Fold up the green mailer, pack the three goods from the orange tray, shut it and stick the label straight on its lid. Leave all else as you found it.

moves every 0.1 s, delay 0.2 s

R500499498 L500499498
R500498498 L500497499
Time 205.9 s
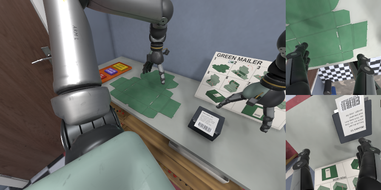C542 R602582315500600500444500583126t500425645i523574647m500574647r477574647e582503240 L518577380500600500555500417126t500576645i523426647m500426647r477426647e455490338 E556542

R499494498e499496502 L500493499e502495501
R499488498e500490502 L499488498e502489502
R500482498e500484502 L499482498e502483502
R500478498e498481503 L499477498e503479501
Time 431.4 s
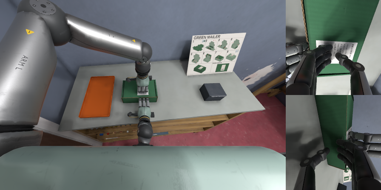C557 R502649333497540591499408540019t500481645i523517646m500517647r477517646e561635223 L502638355500599513496487599009t500514645i523489646m500488646r477488646e442528324 E500557

Lm500496502r500493502
L499503496499501500500
hold
hold
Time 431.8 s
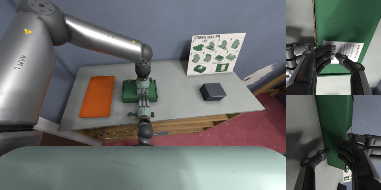C557 R502649333497540591499408540019t500481645i523517646m500517647r477517646e561635223 L502638351500599511496489599010t500514645i523487647m500487647r477488647e441528324 E500557

R511493489t500497500i500504500m500503499r500503500 L495482499t500504500i500493501m500492501r500490502
R524486479t500493500i500507500m500507499r500507500 L489463501t500507500i500489501m500488501r500486502
R535482481t500490500i500510500m500510500r500510500e534494487 L477460508t500510500i500490499m500491499r500491499
R541481489t500488500i500511500m500511500r500511500e539493494 L464470512t500512500i500492499m500492499r500494498
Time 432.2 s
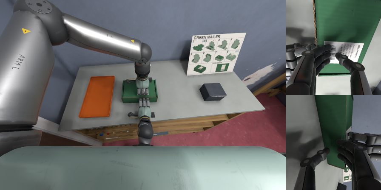C557 R504648331498540591499409540020t500481645i523518646m500518647r477518646e563634221 L501636350500599510497490599013t500515645i523484647m500484648r477482648e440526323 E500557

R544482495t500488500i500512500m500511500r500511500 L457475517t500512500i500492499m500492499r500494498
R544482496i500508500m500508500 L456477517t500513500i500490500m500491500r500492499
R544482495 L456477516m500492500r500493500e472486487
R542482494 L459478515m500495500e476486487
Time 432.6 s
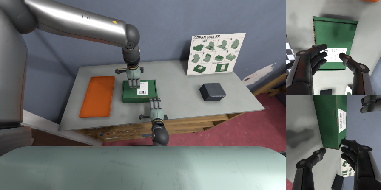C557 R521641326497541591499409541043t500469645i523530647m500530647r477530646e579631217 L487622356500599511497489599035t500526645i523474647m500473647r477473647e426518319 E500557

R526489495 L476486508e486493492
L492495502
hold
hold
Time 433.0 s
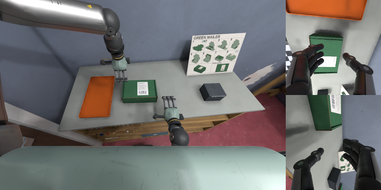C557 R537634324497541591499409541052t500464645i523534646m500534647r477534646e596625215 L471614362500599511497489599051t500535645i523466647m500466647r477466647e416513314 E500557

hold
hold
L501499497
R500500499 L501498497
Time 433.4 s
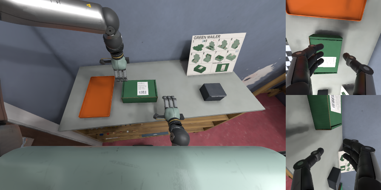C557 R537634324498541591499409541052t500464645i523534646m500534647r477534646e595625215 L471614362500599511497489599052t500536645i523466647m500466647r477466647e416513313 E500557

hold
hold
hold
hold
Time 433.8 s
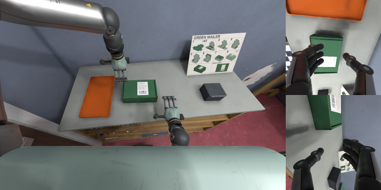C557 R537634324498541591499409541052t500464645i523534646m500534647r477534646e595625215 L471613362500599511497489599052t500536645i523466647m500466647r477466647e416512313 E500557

hold
hold
hold
hold
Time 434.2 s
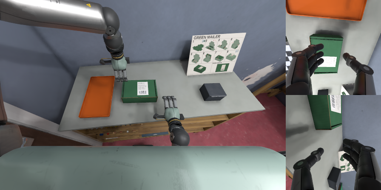C557 R537634324498541591499409541052t500464645i523534646m500534647r477534646e595625215 L471613362500599511497489599052t500536645i523466647m500466647r477466647e416512313 E500557

hold
hold
hold
hold
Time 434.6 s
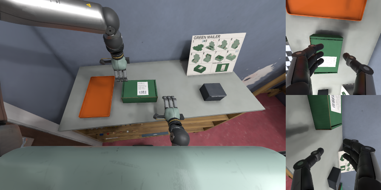C557 R537634324498541591499409541052t500464645i523534646m500534647r477534646e595625215 L471613362500599511497489599052t500536645i523466647m500466647r477466647e416512313 E500557

done
